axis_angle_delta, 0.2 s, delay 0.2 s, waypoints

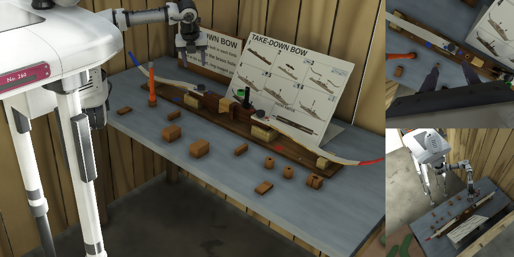R 802 117 1030, 29 10 -95, 63 -77 11, 56. Base. Camera -316 -922 1682, 62 58 -53, 69 -73 1

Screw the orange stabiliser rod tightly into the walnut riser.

position: -3.0 11.1 0.3; rotation: -0.27 0.34 0.90 23.2
base: 0.0 0.0 0.0
